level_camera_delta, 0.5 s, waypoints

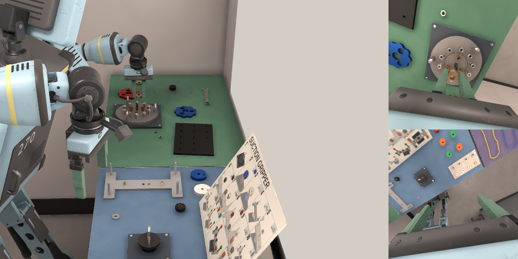R -192 657 930, 0 100 0, -23 0 -97, 110. L -184 942 1916, 1 100 1, -99 1 -14, 25. Base. Camera 1047, 2 50 87, 100 -4 0

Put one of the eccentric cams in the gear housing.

R500500500 L492518493499505500475 B500500500
